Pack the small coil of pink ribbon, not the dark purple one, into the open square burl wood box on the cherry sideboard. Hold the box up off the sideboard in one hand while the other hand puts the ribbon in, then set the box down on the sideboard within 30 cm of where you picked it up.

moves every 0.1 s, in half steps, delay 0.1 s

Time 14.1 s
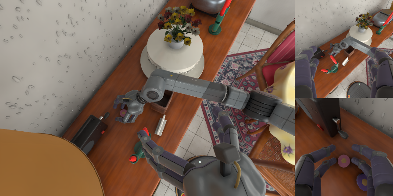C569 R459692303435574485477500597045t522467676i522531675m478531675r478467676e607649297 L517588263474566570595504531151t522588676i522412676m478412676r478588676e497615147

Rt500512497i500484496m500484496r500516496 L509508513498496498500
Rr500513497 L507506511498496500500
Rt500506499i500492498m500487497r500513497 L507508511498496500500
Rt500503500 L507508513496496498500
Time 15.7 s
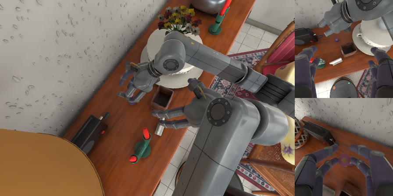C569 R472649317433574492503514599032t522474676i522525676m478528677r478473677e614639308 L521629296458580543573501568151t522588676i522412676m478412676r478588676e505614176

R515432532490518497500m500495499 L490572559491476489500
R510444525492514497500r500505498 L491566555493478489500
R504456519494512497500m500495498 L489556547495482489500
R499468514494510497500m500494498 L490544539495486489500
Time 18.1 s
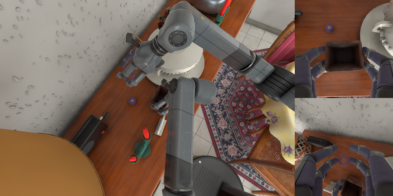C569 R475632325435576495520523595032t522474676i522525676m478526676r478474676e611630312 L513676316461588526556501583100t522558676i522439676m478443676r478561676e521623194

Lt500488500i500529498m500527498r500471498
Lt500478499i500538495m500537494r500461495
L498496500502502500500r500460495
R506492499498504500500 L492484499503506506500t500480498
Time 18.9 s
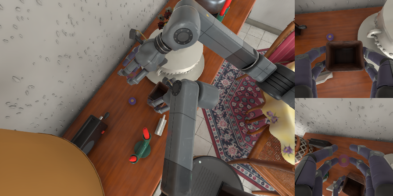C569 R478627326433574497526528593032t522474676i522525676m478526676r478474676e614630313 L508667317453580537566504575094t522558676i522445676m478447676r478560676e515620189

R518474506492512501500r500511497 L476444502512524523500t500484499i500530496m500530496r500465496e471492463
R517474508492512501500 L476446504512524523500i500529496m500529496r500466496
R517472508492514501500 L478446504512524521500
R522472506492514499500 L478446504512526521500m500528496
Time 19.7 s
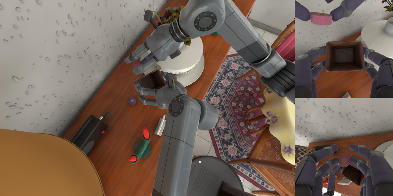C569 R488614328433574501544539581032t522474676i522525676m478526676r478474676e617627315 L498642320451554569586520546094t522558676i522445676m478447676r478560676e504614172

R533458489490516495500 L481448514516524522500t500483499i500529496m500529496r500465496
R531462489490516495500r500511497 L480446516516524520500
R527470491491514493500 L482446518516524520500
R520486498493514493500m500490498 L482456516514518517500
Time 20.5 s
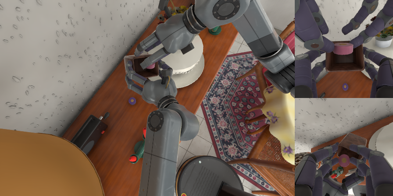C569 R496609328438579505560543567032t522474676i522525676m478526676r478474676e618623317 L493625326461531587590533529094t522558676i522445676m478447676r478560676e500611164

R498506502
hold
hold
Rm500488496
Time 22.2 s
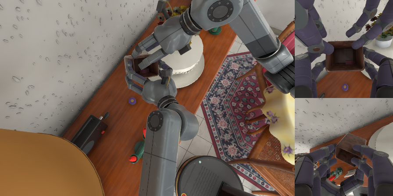C569 R495611329439579505561543567052t522464676i522535676m478533675r478466675e619624317 L493625326461531587590532529094t522558676i522445676m478447676r478560676e500611164

R511484493 L503510492496496496500
R521470488500500502500 L507524487493490491500
R521468490 L516534483487484487500
R517476494 L522540484484480482500
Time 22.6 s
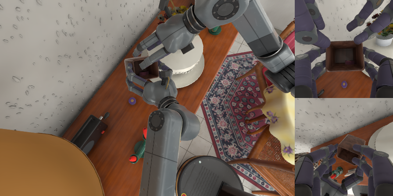C569 R497607327438578505560544567052t522464676i522535676m478535675r478465676e620623317 L493629325458536583590529532094t522558676i522444676m478447676r478560676e501612166

R512480497500500502500 L523544488482476478500
R510486501e502504500 L521544490482476478500
R508488503500500502500 L521540492484476478500
R506488501500500504500 L521538492484474476500
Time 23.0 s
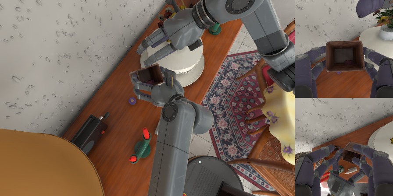C569 R500603327437578505560544567052t522464676i522535676m478535675r478465676e620622318 L497638322453552571588521543094t522558676i522444676m478447676r478560676e503613171

R506486501 L523538492484474476500
R508488503500500504500 L525538494486474479500
R508488505 L522538496488474479500
R506490505502500504500 L522538496488474477500
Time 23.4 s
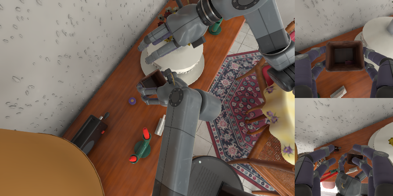C569 R501600328435576505559546567052t522464676i522535676m478535675r478465676e622623318 L503649319451569553579511560094t522558676i522444676m478447676r478560676e509614183

R505490509501500506500 L520540496488474477500
R505490511499498506500 L520542496488474477500
R503490508500500504500 L520548496488474479500
R502494504 L520552496490476479500
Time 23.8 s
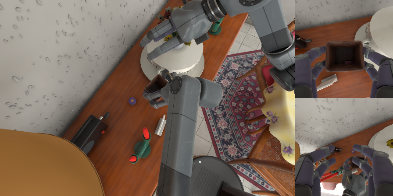C569 R502598329432573505556548567052t522464676i522535676m478535675r478465676e623623319 L507658318455580538569504573094t522558676i522444676m478447676r478560676e514616189

L517558496494480483500
L508560497495486489500
L504552496
L502536498500498498500
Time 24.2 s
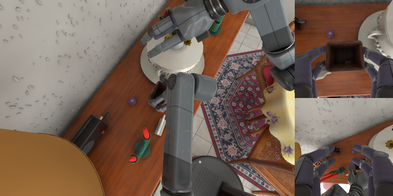C569 R502597330432573505557548567052t522464676i522535676m478535675r478465676e623623319 L511672317461588526557501582094t522558676i522444676m478447676r478560676e520620195

L500518498
L500506498
hold
hold
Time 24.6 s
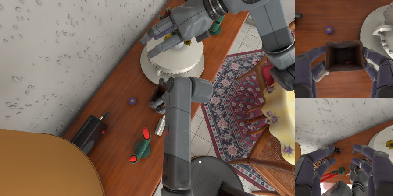C569 R502597330432573505557548567052t522464676i522535676m478535675r478465676e623623319 L511676317461588526556500583094t522558676i522445676m478447676r478560676e520621195

L500500500t500488500i500522498m500522498r500474499
Lt500496500i500508500m500508500r500491500
Lt500501500i500499500m500499500r500501500
L500496498t500502500i500498500m500498500r500502500
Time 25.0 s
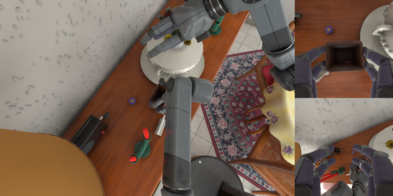C569 R502597330432573505557548567052t522464676i522535676m478535675r478465676e623623319 L511676317461588526556500583096t522559676i522444676m478446676r478561676e520621195

L505474494t500503500i500497500m500497500r500503500e498500498
L511446491t500504500i500496500m500496500r500503500
L515424487t500511500i500487500m500484500r500511500
L517412486t500514500i500483500m500481500r500514500
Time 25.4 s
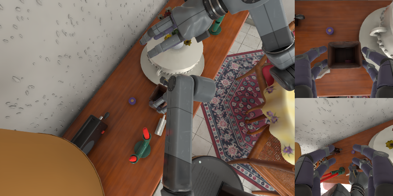C569 R502597330432573505557548567052t522464676i522535676m478535675r478465676e623623319 L512671317461588526556500583102t522562676i522441676m478443676r478564676e520621194

L517414488r500509500
L515424489
L513440491
L511452493
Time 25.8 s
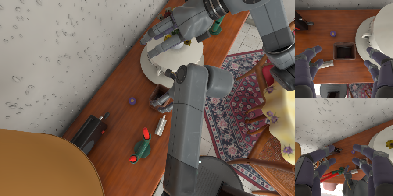C569 R502597330432573505557548567052t522464676i522535676m478535675r478465676e623623319 L516651313461588526556500583132t522576676i522424676m478425676r478575676e517612194

R500500500 L504472496
hold
hold
hold
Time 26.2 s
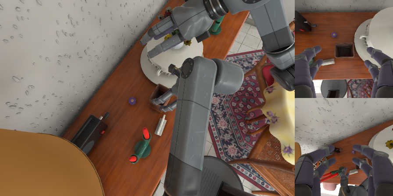C569 R502597330432573505557548567052t522464676i522535676m478535675r478465676e623623319 L517646313461588526556500583133t522576676i522424676m478425676r478575676e517610195

hold
hold
hold
hold
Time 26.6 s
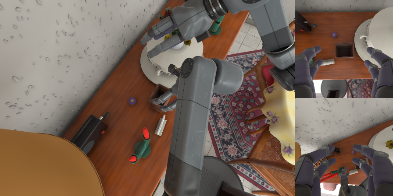C569 R502597330432573505557548567052t522464676i522535676m478535675r478465676e624623319 L517646313461588526556500583133t522576676i522424676m478425676r478575676e517610195

hold
hold
hold
hold
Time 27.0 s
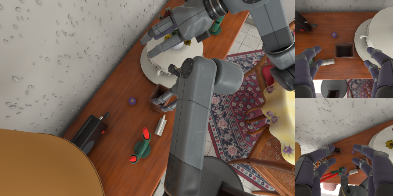C569 R502597330432573505557548567052t522464676i522535676m478535675r478465676e624623319 L517646313461588526556500583133t522576676i522424676m478425676r478575676e517610195

done
